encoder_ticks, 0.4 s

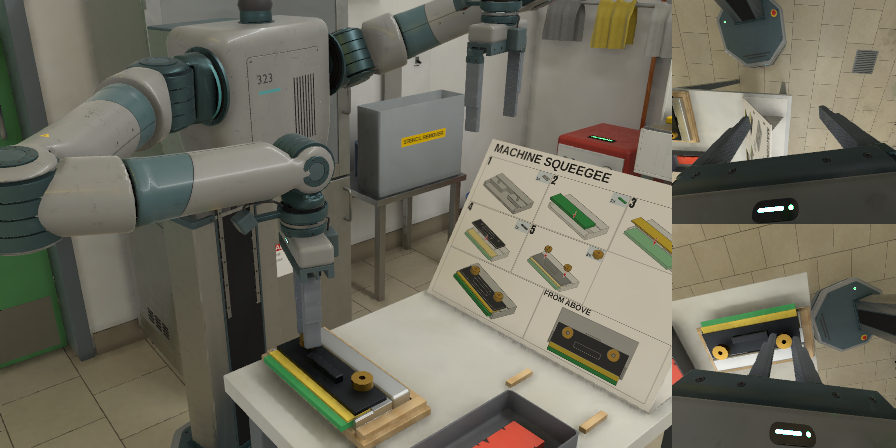R joints 85 59 -91 135 -96 87 -164, 436 -274 66, 0 1 -100, -86 51 0, 29. L joints 118 46 -91 124 -64 95 -101, 452 204 296, 0 0 -100, 0 100 0, 128. Torso joints 730. Base. Camera 1005 -836 579, -62 68 -39, 75 67 -2
3016,2724,1007,3579,957,3042,184,29,3386,2575,1014,3460,1325,3129,898,128,730,0,0,2048

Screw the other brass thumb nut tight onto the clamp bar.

3005,2724,1020,3579,954,3048,436,0,3386,2574,1014,3459,1325,3129,898,128,729,0,0,2048
